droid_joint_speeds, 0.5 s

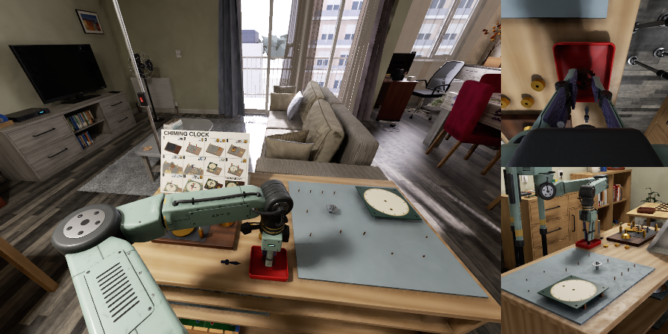R joints -46 95 88 133 -94 -88 18, 556 -125 52, 0 0 -100, -96 26 0, 24. Torso joints 588. Base. Camera 243 -14 607, 82 -13 -56, -16 -99 0

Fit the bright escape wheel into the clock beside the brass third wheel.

[0.25, 0.07, -0.14, -0.24, -0.14, -0.09, -0.03, 0.75, 0.000, 0.000, 0.000, 0.000]
